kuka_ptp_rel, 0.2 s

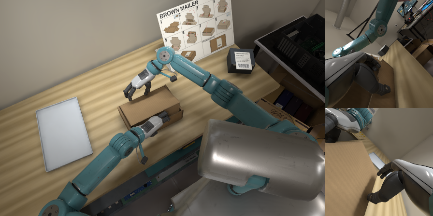R joints 81 6 -45 51 88 -76 -57, 627 18 110, 3 25 -97, 3 97 25, 63, tips 15 8 124, 21 86 126, 4 86 126. L joints 75 46 -78 120 70 -26 -6, 458 0 81, 19 -44 -87, -19 86 -48, 61, tips 15 -8 125, 21 -86 125, 4 -84 125. Torso joints 209. Base. Camera 119 184 913, 43 -24 -87, -51 -86 -1

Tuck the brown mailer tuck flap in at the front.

R: GRIP(68.1)
L: PTP_REL {A1 -0.35, A2 -0.11, A3 -0.10, A4 -0.09, A5 -0.45, A6 0.16, A7 0.07}
L: GRIP(62.5)
L: SET_middle({middle_x -0.1, middle_y -2.0, middle_z 1.0})
